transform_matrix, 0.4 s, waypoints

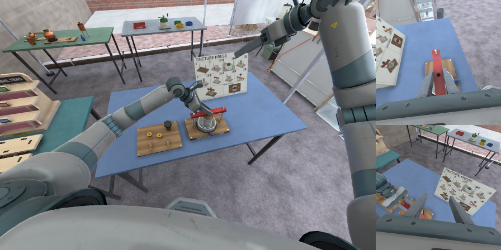R 739 -135 426, 47 53 -70, 74 -67 0, 71. L 635 -29 146, 27 -63 -73, -92 -39 0, 30. Base. Camera 130 11 662, 60 10 -80, 16 -99 0
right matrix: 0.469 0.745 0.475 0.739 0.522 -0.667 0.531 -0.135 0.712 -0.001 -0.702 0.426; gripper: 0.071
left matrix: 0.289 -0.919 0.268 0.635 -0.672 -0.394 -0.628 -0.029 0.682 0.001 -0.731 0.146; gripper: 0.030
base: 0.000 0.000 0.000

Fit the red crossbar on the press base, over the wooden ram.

right matrix: 0.469 0.745 0.475 0.739 0.523 -0.668 0.530 -0.135 0.711 0.000 -0.703 0.426
left matrix: 0.289 -0.919 0.268 0.635 -0.673 -0.394 -0.627 -0.029 0.681 0.001 -0.732 0.146; gripper: 0.042
